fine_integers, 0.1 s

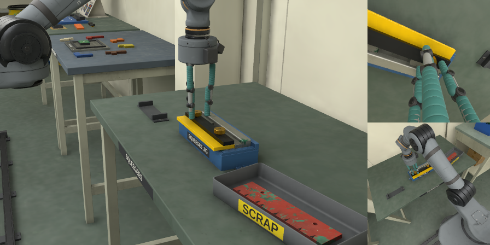R 652 90 84, 0 0 -100, -92 38 0, 40. Base. Camera 181 -938 467, 36 86 -35, 92 -39 0
65181,9003,8397,17445,-26115,36,4037,0,0,0

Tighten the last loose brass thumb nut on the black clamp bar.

65181,9002,8947,17442,-26116,42,4038,1,-7,-1
